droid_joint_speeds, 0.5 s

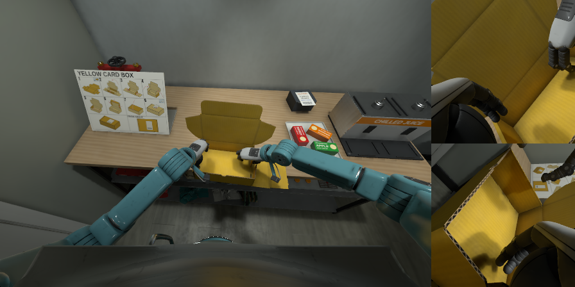R joints 43 38 -73 87 49 -31 -25, 477 -145 795, 29 -11 -95, 36 93 0, 38, tips 15 19 124, 21 73 126, 4 72 125. L joints 15 15 -42 110 -4 -67 29, 442 55 876, 16 -2 -99, -94 31 -15, 65, tips 15 -7 125, 21 -87 126, 4 -87 125. Torso joints 384. Base. Head 0 54. Camera 117 0 1430, 58 0 -81, 0 -100 0

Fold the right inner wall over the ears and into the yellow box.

[0.06, 0.09, 0.05, 0.22, 0.00, -0.16, 0.09, 0.32, 0.000, -0.013, 0.000, 0.000, 0.014, 0.000, 0.000, 0.016, 0.000, 0.14, 0.04, -0.04, -0.11, 0.27, 0.06, -0.20, 0.32, 0.000, 0.000, 0.000, 0.000, 0.000, 0.000, 0.000, 0.000, 0.000, 0.000, 0.000, 0.000, 0.000, 0.00, 0.00]
